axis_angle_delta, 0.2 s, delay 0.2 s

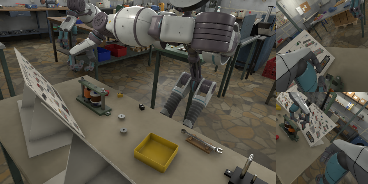R 572 -531 202, 0 0 -100, 94 34 0, 44, tips 21 26 153, 30 90 154, 6 91 155. L 690 -222 159, -1 1 -100, -77 64 1, 6, tips 24 -40 133, 27 -77 135, 9 -55 93. Base. Camera 1152 532 514, -67 -57 -47, -67 74 7

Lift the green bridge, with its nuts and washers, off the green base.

right position: 0.0 0.1 0.0; rotation: 0.66 -0.73 -0.15 0.1; thumb: 0.0 0.0 0.0; index: 0.0 0.0 0.0; middle: 0.0 -0.1 0.0
left position: 0.2 -0.4 -1.4; rotation: -0.75 -0.66 0.05 0.7; gripper: 0.5; thumb: 0.0 0.0 0.0; index: 0.0 0.0 0.0; middle: 0.0 0.0 0.0
base: 0.0 0.0 0.0
